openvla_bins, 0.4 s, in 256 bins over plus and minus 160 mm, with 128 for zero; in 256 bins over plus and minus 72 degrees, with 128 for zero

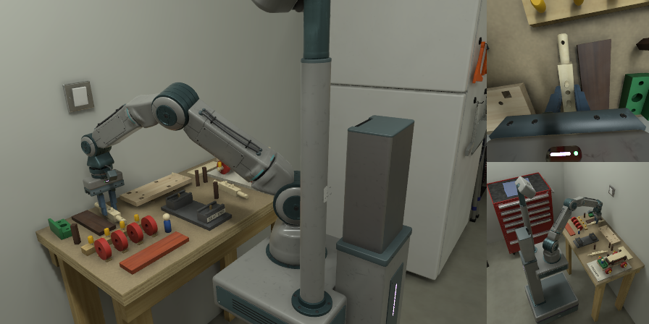R -434 154 1214, 5 94 35, -70 28 -66, 23. Base. Camera 575, -5 -94 -35

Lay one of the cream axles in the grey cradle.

165 89 123 130 160 140 0 128 128 128
